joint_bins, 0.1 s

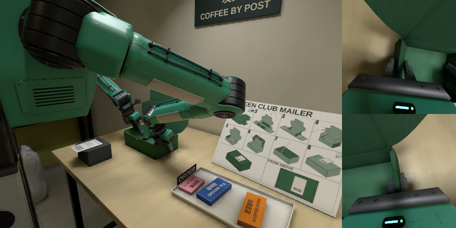R joints 68 15 -111 105 31 -73 97, 493 31 25, 47 8 -88, 19 -98 1, 9. L joints 71 60 -115 127 28 -58 101, 445 254 55, 40 -8 -91, 16 -98 15, 27. Torso joints 730. Base. Camera 16 -663 436, 55 79 -27, 82 -58 -1

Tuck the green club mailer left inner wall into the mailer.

128 128 128 128 128 128 128 16 126 121 125 127 117 112 136 50 128 128 128 128
